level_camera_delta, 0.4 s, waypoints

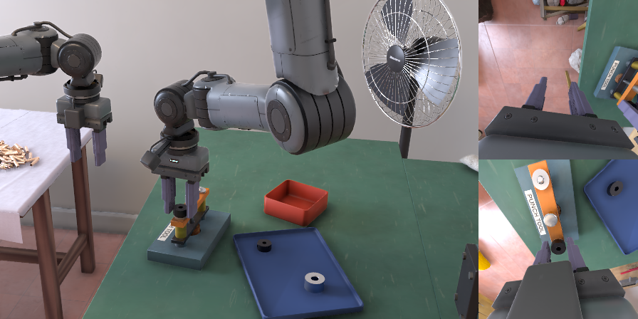R -94 597 1063, 0 100 0, 94 0 -33, 35. L -290 549 1178, 0 100 0, 96 0 -29, 44. Base. Camera 702, 1 42 91, 100 -3 0

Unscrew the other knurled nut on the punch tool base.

R500500500500500500482 L500500500500500500500 B500500500
